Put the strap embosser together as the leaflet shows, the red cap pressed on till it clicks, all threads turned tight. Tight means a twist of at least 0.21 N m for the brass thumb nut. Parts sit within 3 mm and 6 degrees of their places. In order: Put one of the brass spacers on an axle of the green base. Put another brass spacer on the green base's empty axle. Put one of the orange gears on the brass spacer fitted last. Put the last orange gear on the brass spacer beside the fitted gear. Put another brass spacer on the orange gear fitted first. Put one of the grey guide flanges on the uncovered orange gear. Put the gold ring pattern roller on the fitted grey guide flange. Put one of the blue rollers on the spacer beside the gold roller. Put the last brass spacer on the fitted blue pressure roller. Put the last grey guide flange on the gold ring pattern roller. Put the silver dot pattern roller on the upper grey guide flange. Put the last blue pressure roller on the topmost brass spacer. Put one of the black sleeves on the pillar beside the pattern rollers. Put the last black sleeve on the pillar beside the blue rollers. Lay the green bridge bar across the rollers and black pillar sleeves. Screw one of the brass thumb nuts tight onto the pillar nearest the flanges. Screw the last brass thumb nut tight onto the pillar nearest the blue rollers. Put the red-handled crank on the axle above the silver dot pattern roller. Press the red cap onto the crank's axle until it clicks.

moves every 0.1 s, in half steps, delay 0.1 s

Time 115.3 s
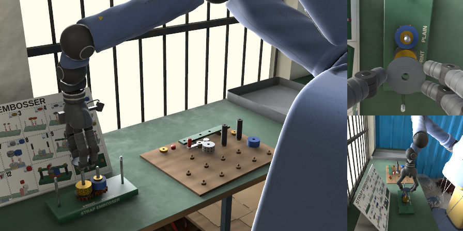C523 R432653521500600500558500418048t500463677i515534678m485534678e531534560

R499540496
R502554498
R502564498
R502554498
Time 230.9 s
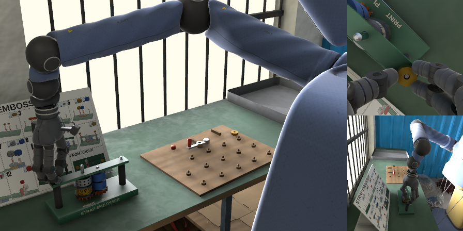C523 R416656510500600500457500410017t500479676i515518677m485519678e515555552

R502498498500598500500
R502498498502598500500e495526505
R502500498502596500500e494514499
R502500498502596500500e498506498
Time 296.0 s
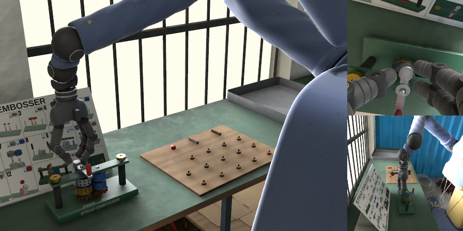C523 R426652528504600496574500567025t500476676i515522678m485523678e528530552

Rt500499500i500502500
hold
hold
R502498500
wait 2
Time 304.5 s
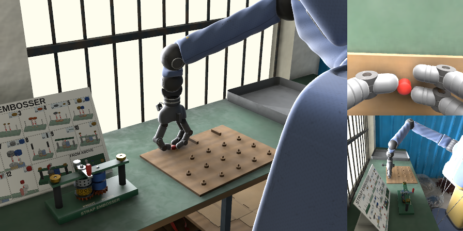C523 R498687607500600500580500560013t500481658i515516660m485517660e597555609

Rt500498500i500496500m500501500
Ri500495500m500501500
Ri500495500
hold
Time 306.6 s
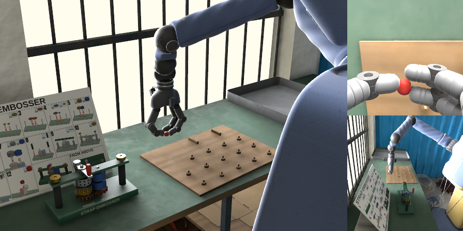C523 R488666595500600500584500555008t500482658i515509659m485516660e590543603

R424474400500512498500e418494470
R424474400500512500500e419496467
R424472400500512500500e419496463
R422472400500512500500e418498460
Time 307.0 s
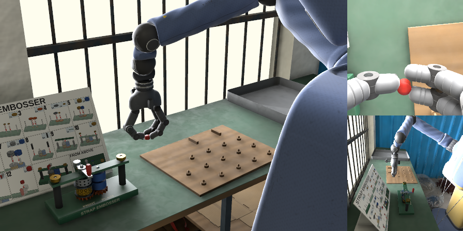C523 R472661574500600500588500547008t500482658i515508659m485516660e573540595

R421472398500512500500e417498456
R424474400500512500500e419500453
R422472400500512502500e418500449
R422474400500512502500e419492441
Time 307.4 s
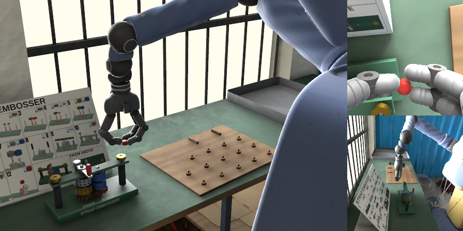C523 R453655550500600500593500538008t500482658i515508659m485516660e555539584

R424474400500512500500e420470423
R424474402500512500500e423474420
R426472403500512500500e428490427
R434480414498510502500e437506440
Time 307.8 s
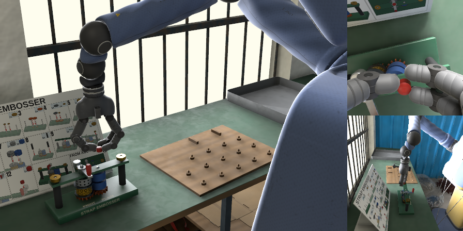C523 R439651532501600500595499530008t500482658i515508659m485516660e538534567

R453498439498508502500
R473514464
R489514486
hold
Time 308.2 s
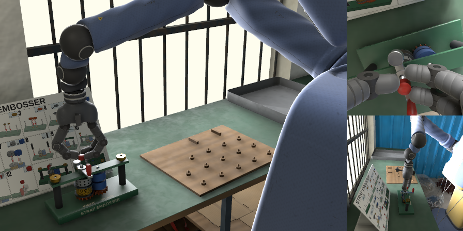C523 R432652524500600500596500527008t500482658i515508659m485516660e531536561

R502500498
hold
hold
hold
R501510496
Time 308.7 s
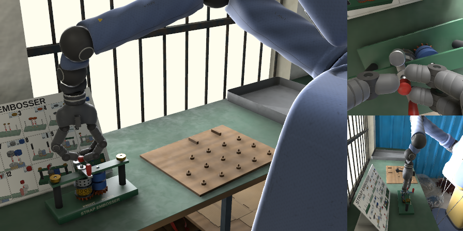C523 R432652524500600500596500527008t500482658i515508659m485516660e531537562

R501522496
R502524498
R500514498
R500506498
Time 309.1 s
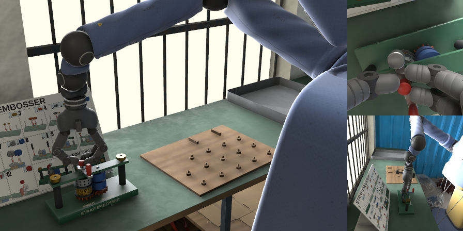C523 R432657523500600500596500527008t500482658i515508659m485516660e530539563

hold
hold
Rm500499500
hold
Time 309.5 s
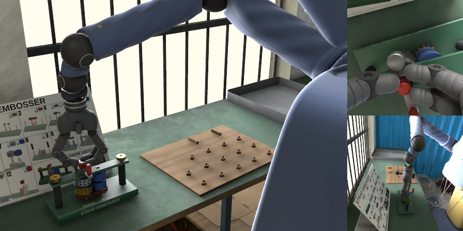C523 R432657523500600500596500527008t500482658i515508659m485516660e530539563

Rt500499500i500501500m500501500
R502496498t500497500i500503500m500502500
R502484498t500496500i500504500m500504500
R504472497t500495500i500505500m500505500
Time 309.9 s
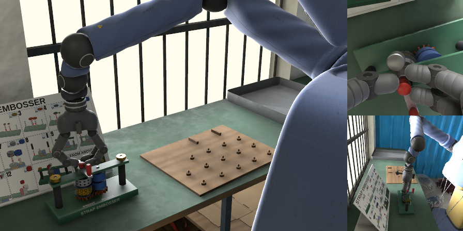C523 R432657523500600500596500527011t500480658i515510659m485517660e530539563

R513472496t500498500i500509501m500503500
R526482496i500508501m500501500
R528496495t500501500
R522508496i500503500
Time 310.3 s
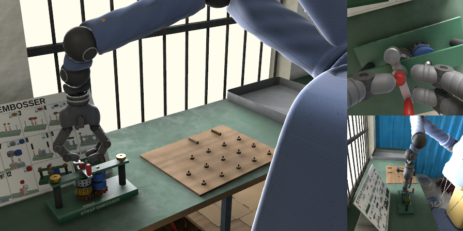C523 R435652523499600500596501527020t500477658i515519660m485521660e534536565

R511516496
R504514497
R502514498t500500501
R501518496
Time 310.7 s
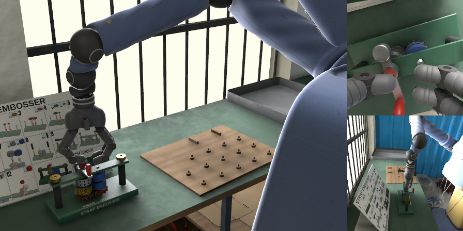C523 R437654523499600499596501527020t500478657i515520660m485521660e534538566

R502516498502500498500t500500503
hold
R504514497t500499505
hold
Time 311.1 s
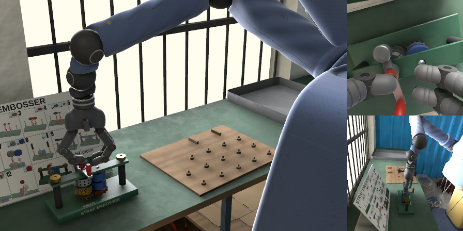C523 R437655523499600500596501527019t500479656i515520660m485521660e534538566

R504512497t500497506i500501500m500501500
R504498497
R502486498t500496506
R486484498
R469490499t500497502
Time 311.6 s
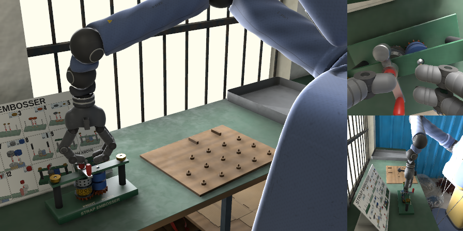C523 R436653523499600500596501527023t500476662i515521660m485521660e534537565

R471502497t500500498
R481512497t500501497
R491520497t500502497
R498520500
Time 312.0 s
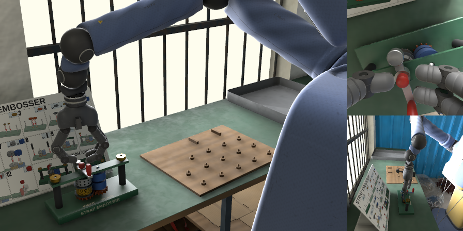C523 R432655523500600500596500527023t500476659i515521660m485521660e530539562

R502512500
R502502498
hold
hold
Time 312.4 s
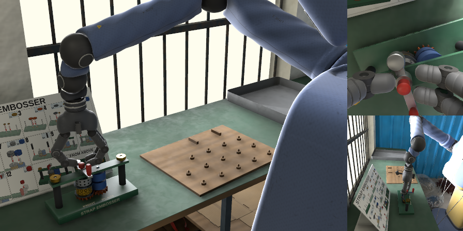C523 R432657523500600500596500527022t500477659i515521660m485521660e530540562

Rt500504500i500496500m500496500
Rt500505500i500495500m500495500
Ri500495500m500495500
Rt500504500i500495500m500495500
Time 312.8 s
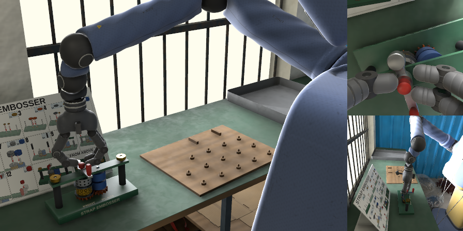C523 R432657523500600500596500527014t500481659i515517660m485517660e530540562

Rt500500499i500495500m500495500
Rt500498500i500495500m500500499
Ri500495500m500500499
Rt500499500i500495500
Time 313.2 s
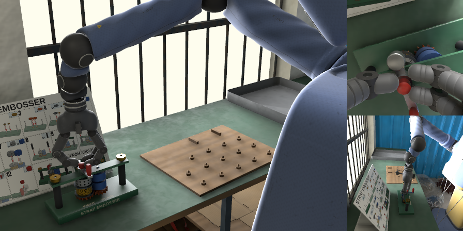C523 R432657523500600500596500527011t500480659i515512660m485516660e530540562

Rt500501500i500498500
Rt500503498i500500499m500498499
Rt500504498
Rt500503499i500500499m500497499
R500494498
R500488498
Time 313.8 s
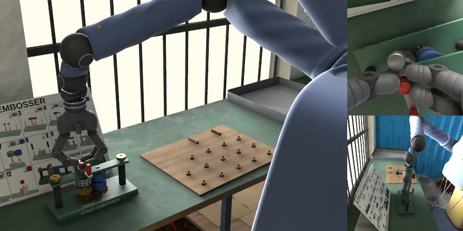C523 R432657523500600500596500527008t500482658i515510659m485516660e530540562

R502484498
R502484498m500497499
Ri500499500
Rt500502498
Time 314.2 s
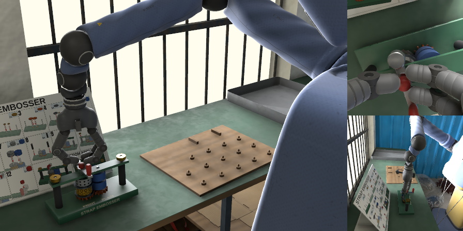C523 R432655523500600500596500527007t500482659i515509659m485515660e530539562

Rt500503498
Ri500499500
Rt500502499
Rt500501500m500499500
Rt500499500i500501500m500501500
R500494498t500497500i500503500m500502500
Rt500496499i500505500m500504500
Rt500491500i500513501m500509500
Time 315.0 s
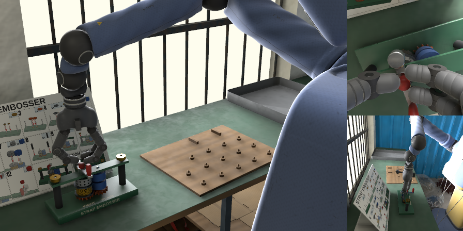C523 R432654523500600500596500527011t500480660i515511659m485516660e530538562

R500496498t500485499i500520501m500516500
R500484498m500514500
R501466496i500513500
R501440496e510466488
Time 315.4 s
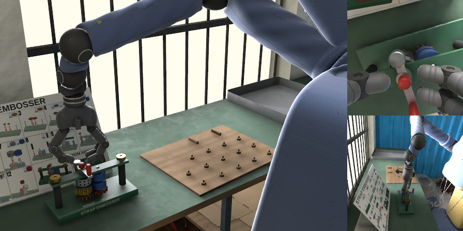C523 R432651523500600500596500527042t500466659i515530660m485531660e531536562

R499420496e515450479
R500408498e519426460
R502412498e519430458
R500426498e515452471
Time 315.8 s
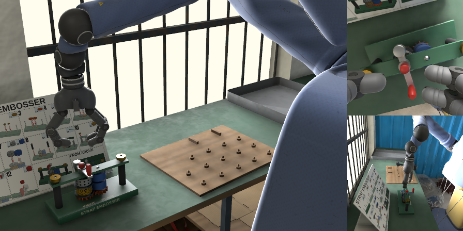C523 R432636523500600500596500527045t500465659i515533660m485533660e536522555

R500450498
R500476498
R500490498
hold
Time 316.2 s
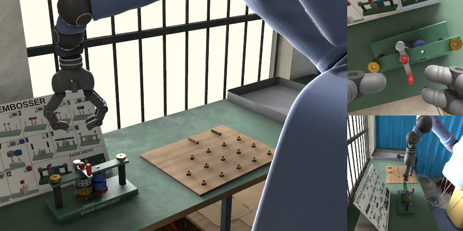C523 R432627523500600500596500527045t500465659i515533660m485533660e537518553

hold
hold
hold
hold
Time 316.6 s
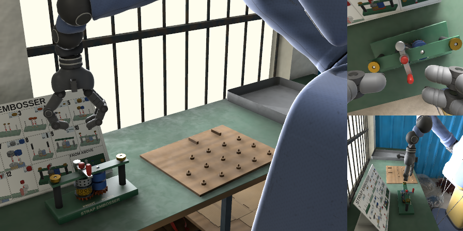C523 R432627523500600500596500527045t500465659i515533660m485533660e537518553

hold
hold
hold
hold
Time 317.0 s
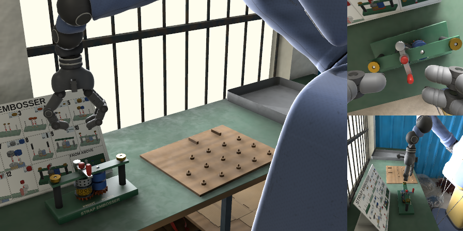C523 R432627523500600500596500527045t500465659i515533660m485533660e537518553

done
